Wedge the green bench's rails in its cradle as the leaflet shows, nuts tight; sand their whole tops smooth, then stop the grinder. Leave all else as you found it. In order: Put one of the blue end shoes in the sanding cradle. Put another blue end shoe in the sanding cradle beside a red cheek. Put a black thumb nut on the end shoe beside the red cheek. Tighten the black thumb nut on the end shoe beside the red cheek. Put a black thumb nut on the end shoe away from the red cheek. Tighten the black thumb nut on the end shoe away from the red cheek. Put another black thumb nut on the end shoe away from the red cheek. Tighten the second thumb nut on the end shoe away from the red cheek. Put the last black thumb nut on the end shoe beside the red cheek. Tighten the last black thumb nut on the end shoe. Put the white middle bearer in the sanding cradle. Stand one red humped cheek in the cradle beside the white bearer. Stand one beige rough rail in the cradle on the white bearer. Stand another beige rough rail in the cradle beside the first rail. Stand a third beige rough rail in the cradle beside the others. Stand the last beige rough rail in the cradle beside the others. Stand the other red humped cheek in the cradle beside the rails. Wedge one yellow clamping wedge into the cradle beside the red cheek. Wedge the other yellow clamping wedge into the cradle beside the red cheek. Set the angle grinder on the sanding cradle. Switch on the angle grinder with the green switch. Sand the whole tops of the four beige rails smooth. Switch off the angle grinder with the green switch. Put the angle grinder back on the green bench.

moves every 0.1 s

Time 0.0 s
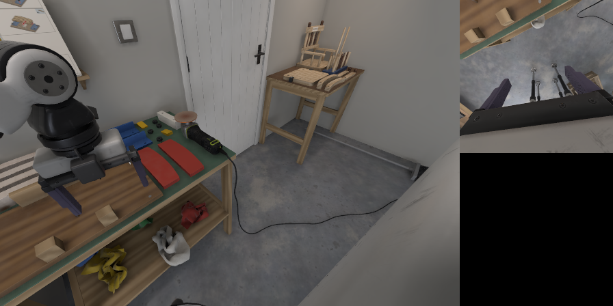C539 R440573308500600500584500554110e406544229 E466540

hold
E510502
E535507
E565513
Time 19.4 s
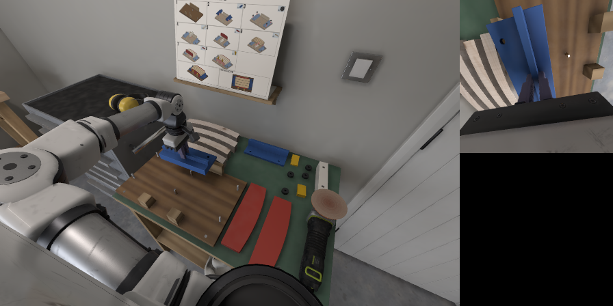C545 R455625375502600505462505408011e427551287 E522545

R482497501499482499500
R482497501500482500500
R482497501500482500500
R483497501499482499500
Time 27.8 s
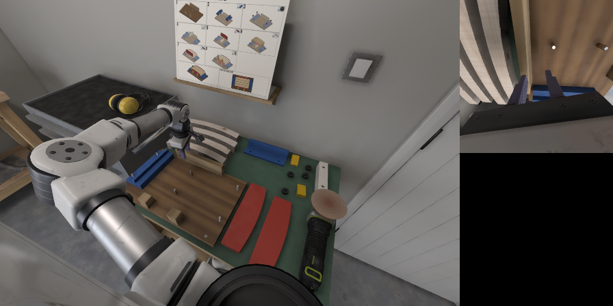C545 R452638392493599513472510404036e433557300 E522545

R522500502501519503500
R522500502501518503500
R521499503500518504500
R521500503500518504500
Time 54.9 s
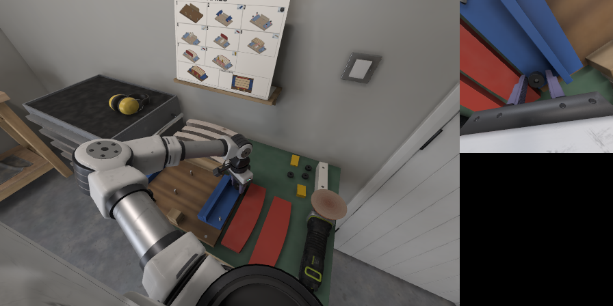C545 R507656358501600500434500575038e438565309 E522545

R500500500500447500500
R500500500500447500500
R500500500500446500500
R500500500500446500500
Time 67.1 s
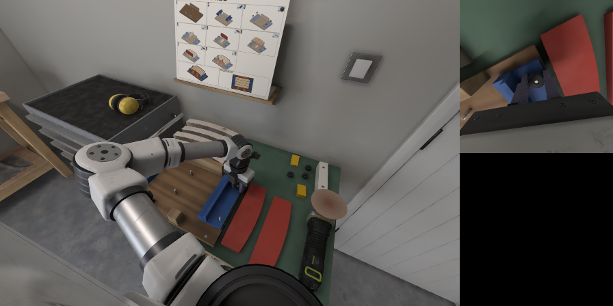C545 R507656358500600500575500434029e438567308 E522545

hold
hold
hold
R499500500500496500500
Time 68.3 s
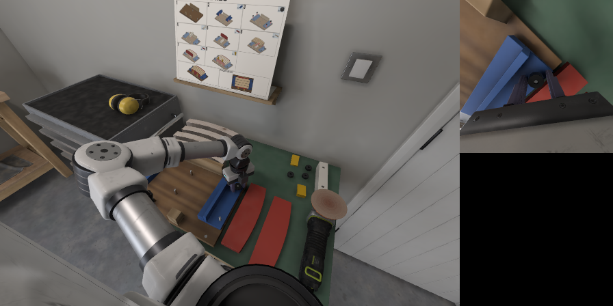C545 R507656358501600500584499555039e438566308 E522545

R500500500500447500500
R500500500500447500500
R500500500500446500500
R500500500500446500500
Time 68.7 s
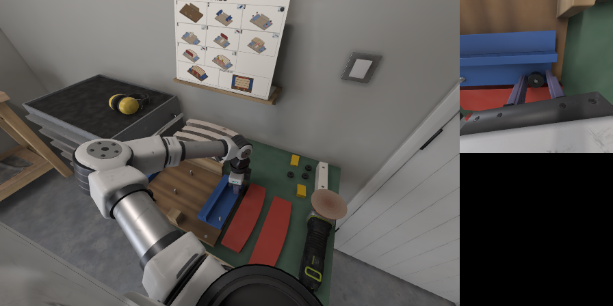C545 R507656358500600500519499598039e438565309 E522545

R500500500500447500500
R500500500500447499500
R500500500500447499500e499502499
R500500500500446500500
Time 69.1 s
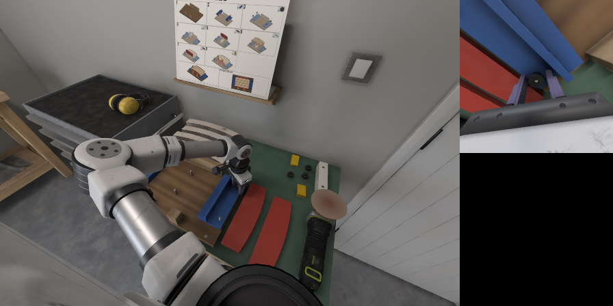C545 R507656358501600500443500582039e438565308 E522545

R500500500500446500500
R500500500500447500500
R500500500500447500500
R500500500500447500500
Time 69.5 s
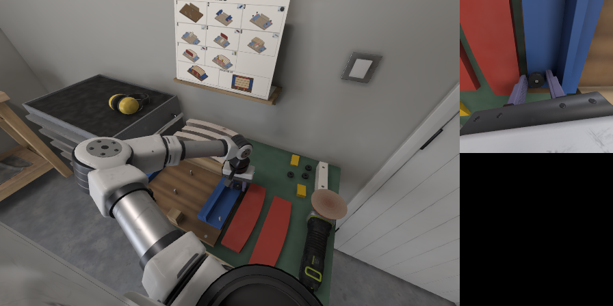C545 R507656358501600500401500516039e439564309 E522545

R500500500500446500500
R500500500500446500500
R500500500500447500500
R500500500500447500500e501501501
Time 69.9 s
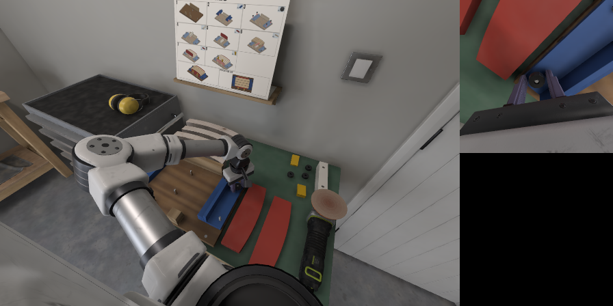C545 R507656358500600500420501440039e439563309 E522545

R500500500500447500500
R500500500500446500500
R500500500500446500500
R500500500500450500500
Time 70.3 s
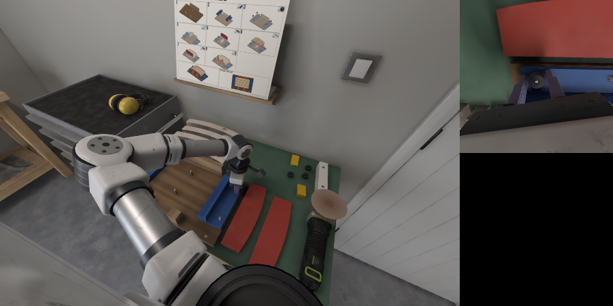C545 R507656358500600500487500401039e439562309 E522545

R500500500500469500500
R500500500500489500500
hold
hold
R500500500500500500480
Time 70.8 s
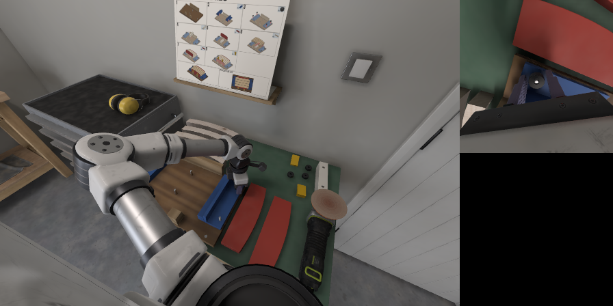C545 R507656358500600500515500401039e440562309 E522545

hold
hold
hold
R500500500500504500500
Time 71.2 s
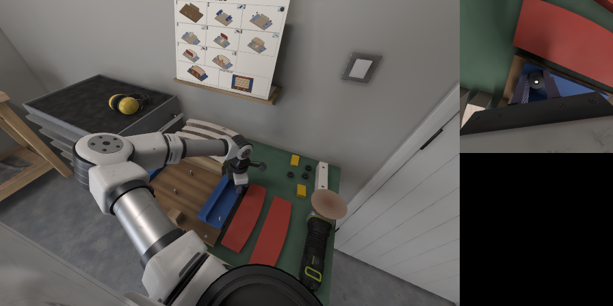C545 R507656358500600500515500401029e440562309 E522545

R500500500500523500500
R500500500500542500500
R500500500500551500500
R500500500500553500500
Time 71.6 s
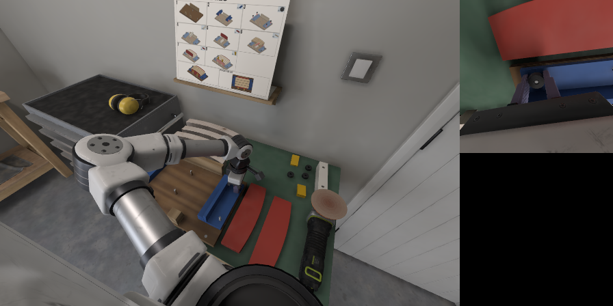C545 R507656358500600500455501411029e439562309 E522545

R500500501500554500500
R500500501500554500500e498505499
R500500501500554500500
R500500501500554500500
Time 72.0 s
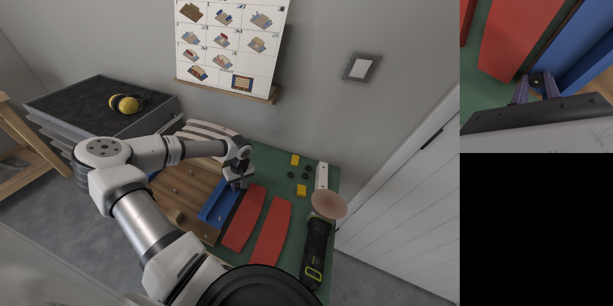C545 R507656358501600500404501471029e439564309 E522545

R501500501500553500500
R501500501500553500500
R501500501500554500500
R501500501500554500500
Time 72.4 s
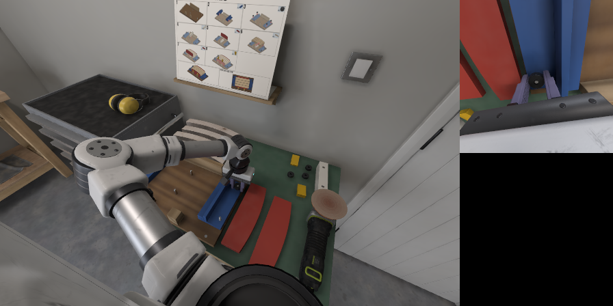C545 R507656358500600500412500548029e439564309 E522545

R501500501500553500500
R501500501500553500500
R501500501501554500500
R502500501501554500500
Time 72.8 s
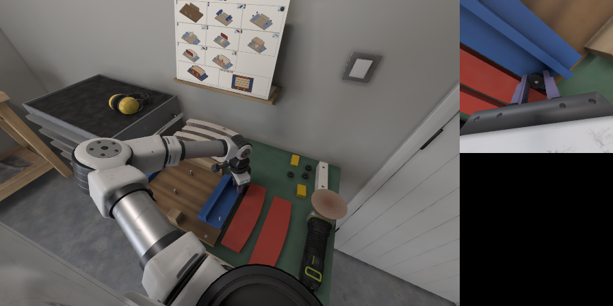C545 R507656358500600500473500596029e439564309 E522545

R502500501500554500500e500505501
R502500500500554500500
R502500500500554499500
R502500500500553499500
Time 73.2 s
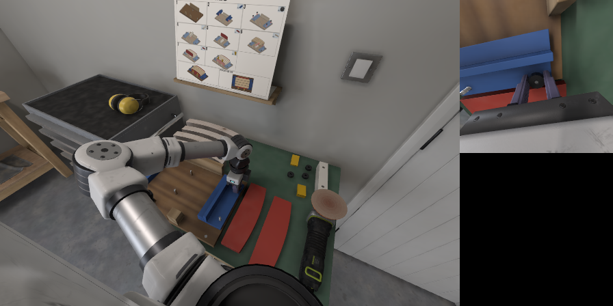C545 R507656358500600500551500586029e438566308 E522545

R502500500500553500500
R502500500500554500500
R502500500500554500500
R501500500500554500500
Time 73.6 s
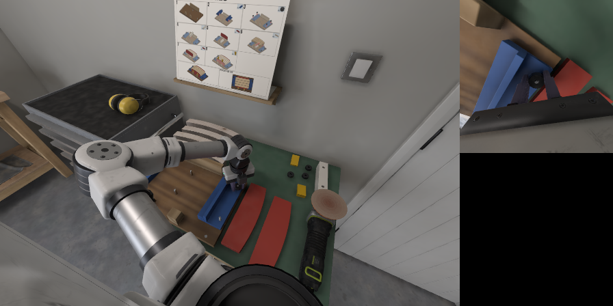C545 R507657358500600500597500524029e438566308 E522545

R501500500500554500500
R501500499500553500500
R501500499500553500500
R501500500500550500510e498504499
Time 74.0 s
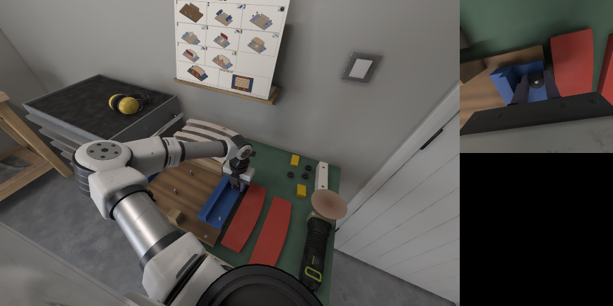C545 R507657358501600500585500447029e438566308 E522545

R501500500500532500509
hold
hold
hold
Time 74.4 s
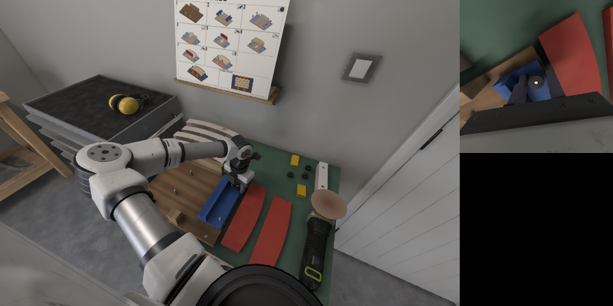C545 R507657358501600500574500432038e438567308 E522545

hold
R499500500500496500500
R499500500500478500500
R500500500500458500500
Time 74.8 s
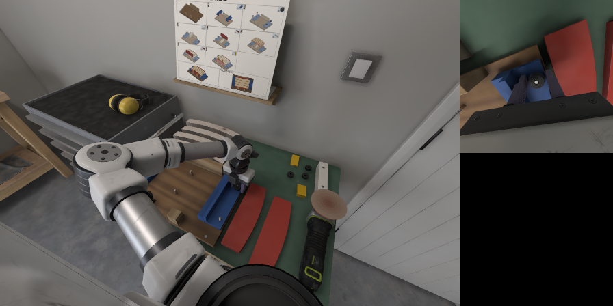C545 R507657358501600500582500443038e438567308 E522545

R500500500500449500500
R500500500500447500500
R500500500500446500500
R500500500500446500500
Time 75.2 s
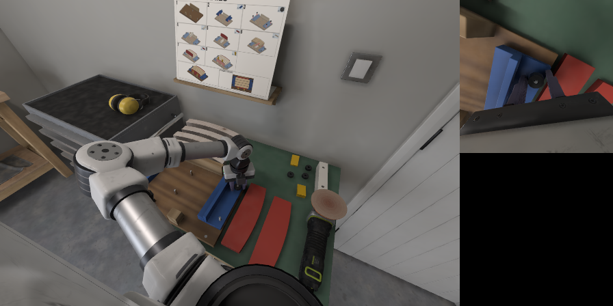C545 R507657358500600501596500528038e438566308 E522545

R500500500500447499500
R500500500500447499500
R500500499500446500500
R500500499500446500500
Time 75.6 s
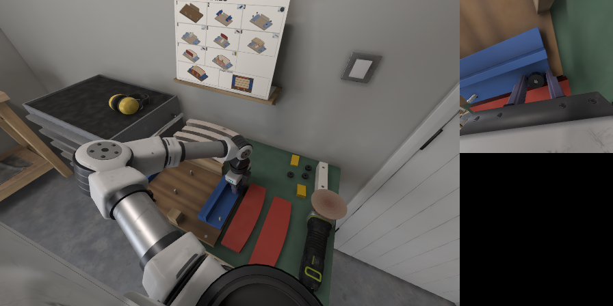C545 R507657358500600501547499588038e438566308 E522545

R501500500500447500500
R500500500500447500500
R500500500500446500500
R500500500500446499500
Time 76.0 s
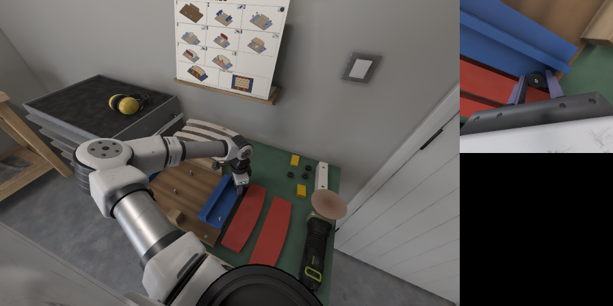C545 R507657358500600500469500595038e439565309 E522545

R500501500500447499500
R500500500500447500500e500501500
R500500500500447500500
R500500501500446500500
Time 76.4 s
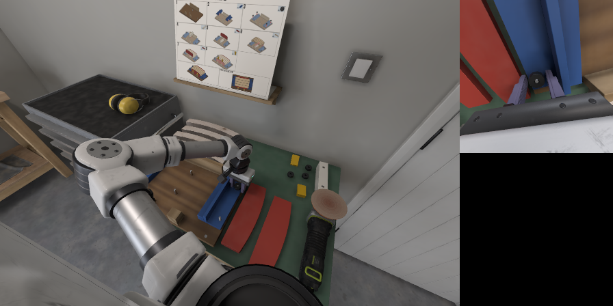C545 R507656358501600500411500545038e438565309 E522545

R500500500500446500500
R500500500500447500500
R500500500500447500500
R500500500500446500500
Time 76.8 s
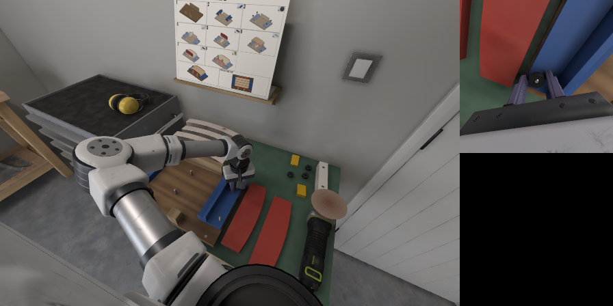C545 R507656358500600500406500467038e439564309 E522545

R500500500500446500500
R500500500500447500500
R500500500500447500500e498502499
R500500500500447500500
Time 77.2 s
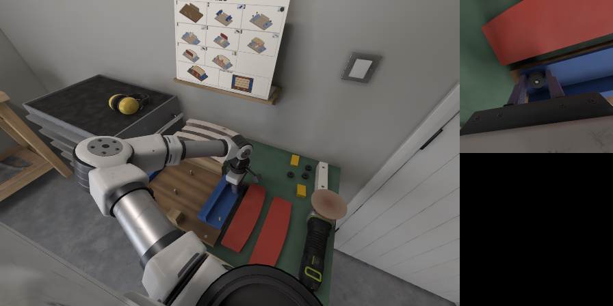C545 R507657358500600500458500409038e439564309 E522545

R500501500500447500500
R500501500500450500500
R501500500500468500500
hold
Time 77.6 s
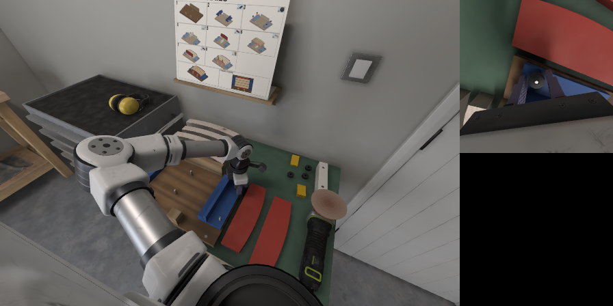C545 R507657358500600500515500401038e439563309 E522545

hold
hold
R500500500500500500480
hold
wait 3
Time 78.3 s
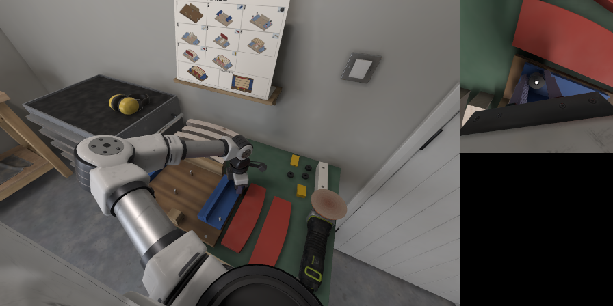C545 R507657358500600500515500401030e439563309 E522545

hold
R499500500500512500500
R499500500500533500500
R500500500500548500500
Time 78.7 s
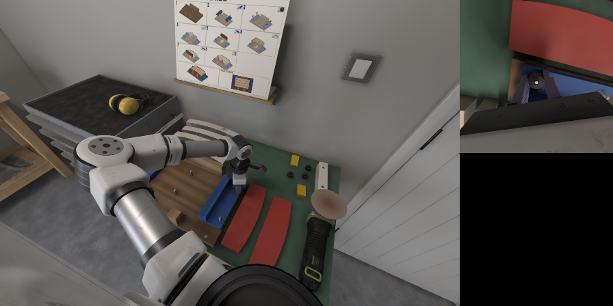C545 R507657358500600500492500400029e439563309 E522545

R500500500500553500500
R500500501500553500500
R500500501500554500500
R500500501500554500500
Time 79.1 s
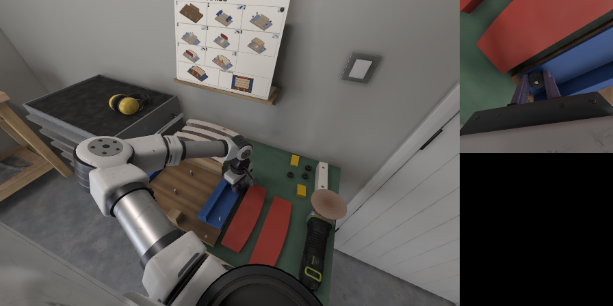C544 R507657358500600500423500436029e439564309 E522545

R500500501500553500500
R500501502500553500500
R500501502500554500500e498505499
R501501502500554500500
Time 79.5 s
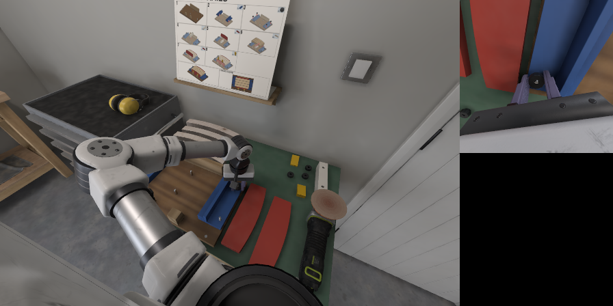C544 R507657358500600500400500500029e439565309 E522545

R501501502500554500500
R501501502500554500500
R501501501500554500500
R502501501500553499500
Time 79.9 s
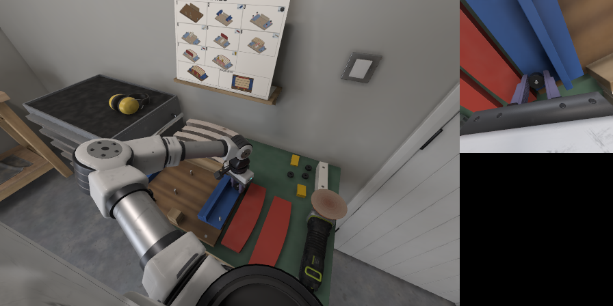C544 R507657358500600500438500579029e439565309 E522545

R502501501500553499500
R502501501500554500500
R502501501500554500500
R502501500500554500500
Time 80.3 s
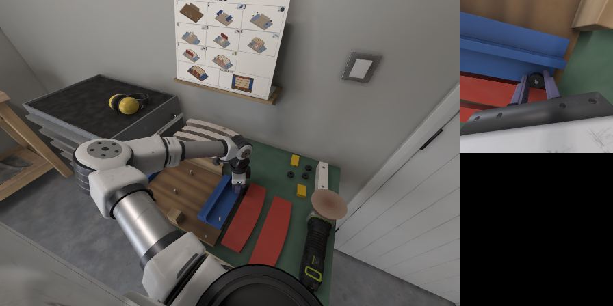C544 R507657358500600500513500599029e439565309 E522545

R502501500500554499500
R502501500500553500500
R502501500500553500500e499505500
R502501500500554500500
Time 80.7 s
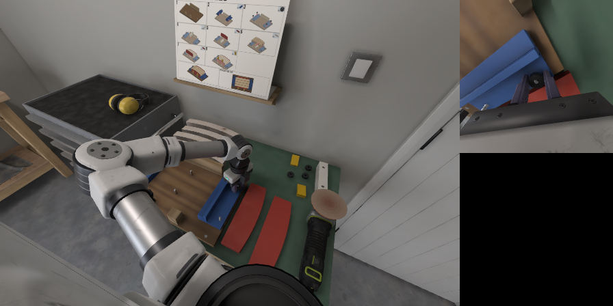C544 R507657358500600501580500560029e438566309 E522545

R502501500500554500500
R501501500500554500500
R501501500500554500500
R501501500500553500500
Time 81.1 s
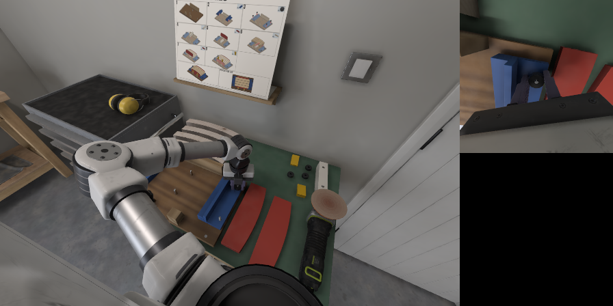C544 R507657358500600501599500484029e438566308 E522545

R501502499500553500500
R500500500500500500500
hold
hold
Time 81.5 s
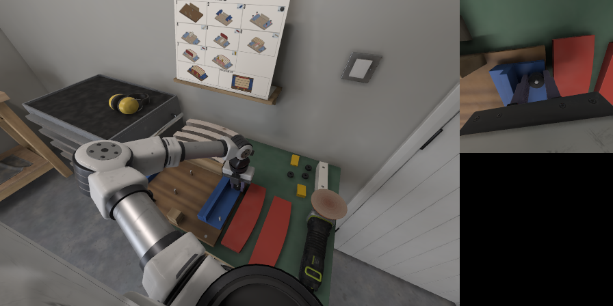C545 R507656358501600501593500464029e438566308 E522545

hold
hold
R500500500500501500500
R500500500500510500500
R500500500500519500500
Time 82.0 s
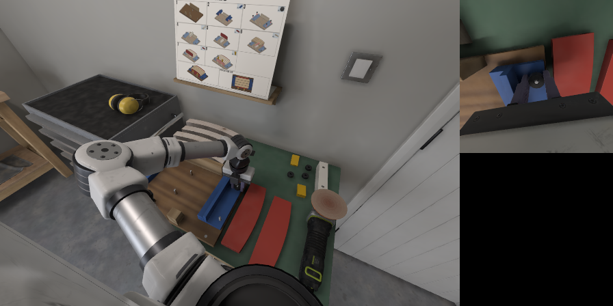C545 R507656358501600501592500461029e438566308 E522545

R500500500500524500500
R500500500500523500510
R500500500500515500509
hold
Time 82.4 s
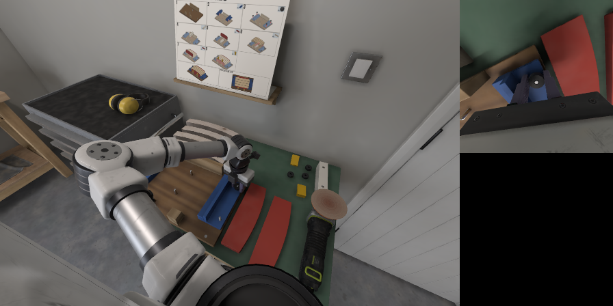C545 R507657358501600500577500436029e438566308 E522545

hold
hold
hold
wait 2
R502484500500498500500
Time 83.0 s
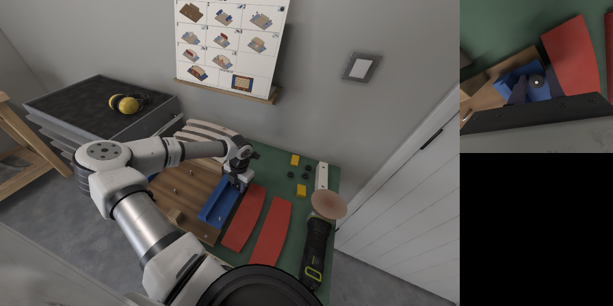C545 R507657358501600500576500436039e438566308 E522545

R506469502500495500500
R521469506500489500500
R537479509500485500500
R547489512500483500500
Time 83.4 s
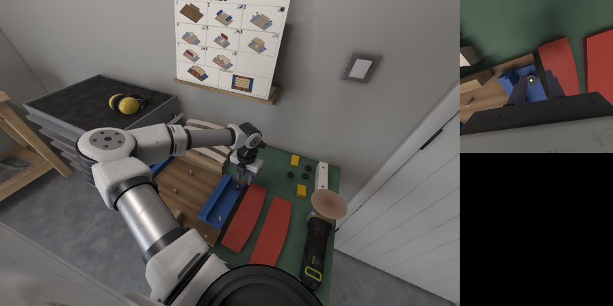C544 R516645361501600501585500447039e443560312 E522545

R549497512500483500500
R550500512500483500500
R551500513500483500500
R551500513500483500500
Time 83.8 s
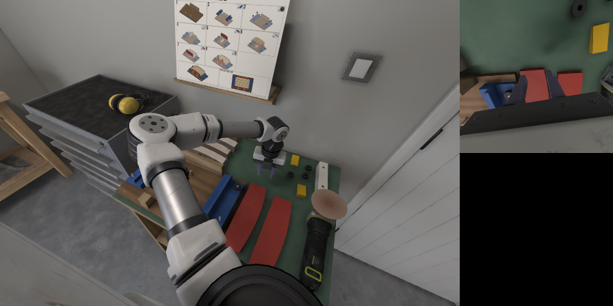C545 R538644366500600500596500471039e460561325 E522545

R550500513500483500500
R550500513500483500500
R550500513500483499500
R550501512501483499500
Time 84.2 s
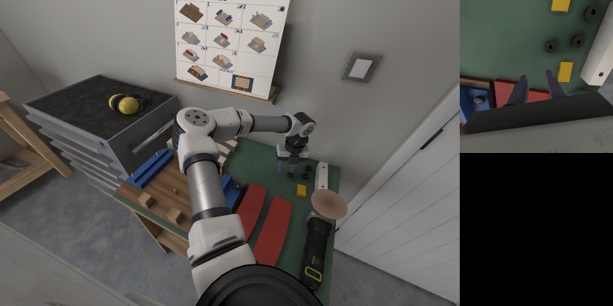C545 R560644371500600500600500497039e480564334 E522545

R550501512501483500500
R549505512500483500500
R545511512500484500500
R531523508501487500500
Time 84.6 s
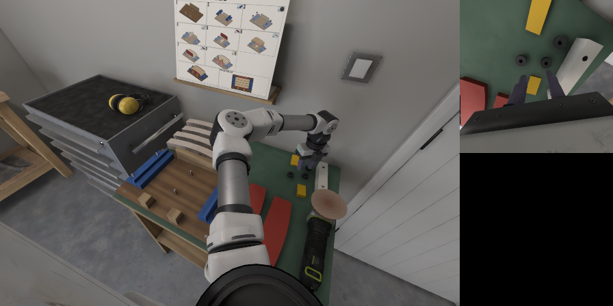C545 R581646376500600499598500522039e501568338 E522545

R515529504501491499500
R504521502
hold
hold
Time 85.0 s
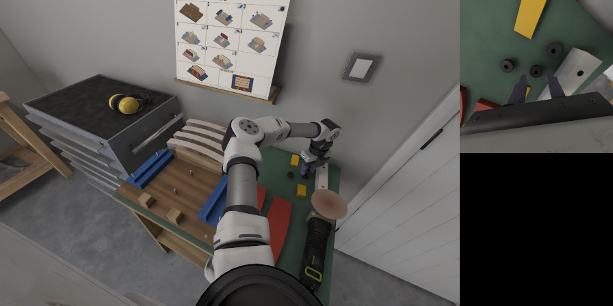C545 R585655377501600500595499530039e506573338 E522545

R500499500500500500500
hold
R500502500
R500511500
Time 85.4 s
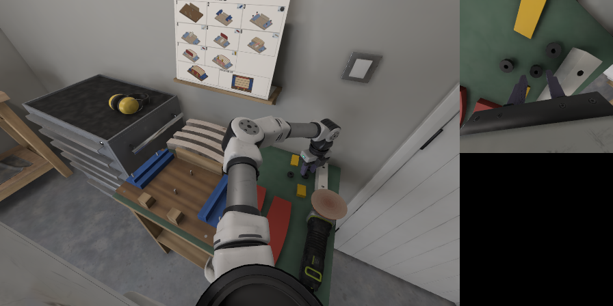C545 R585655377501600500595499530039e506573338 E522545

R500520500
R500522500
R500517500
R500508500
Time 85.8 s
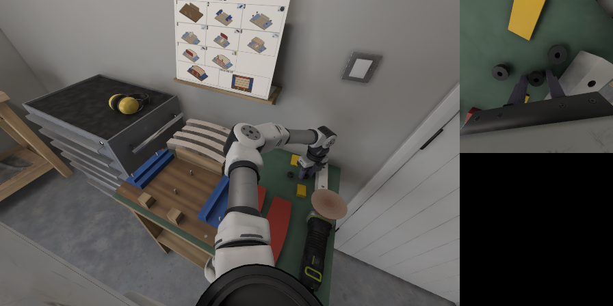C545 R585663377501600500595499530039e507578338 E522545

hold
hold
R500500500500499500462
hold
hold
